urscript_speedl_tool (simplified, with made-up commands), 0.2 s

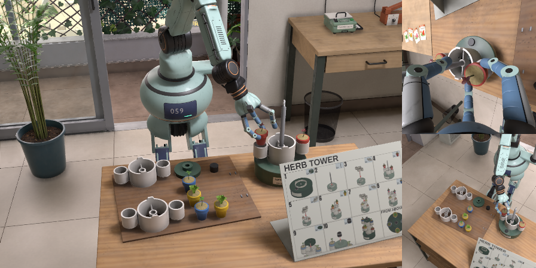R 203 939 1562, 53 82 -21, -76 57 30, 60, tips 0 -44 147, 30 16 149, -31 17 149. Base. Camera 1142, -1 52 85, 100 2 0

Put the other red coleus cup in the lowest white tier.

speedl(in_tool([0.002, 0.061, 0.087, 0.00, 0.00, 0.00]), a=5)
rq_move(175)
set_thumb([0.000, 0.000, 0.000])
set_index([0.000, 0.000, 0.000])
set_middle([0.000, 0.000, 0.000])
set_base([0.000, 0.000, 0.00])
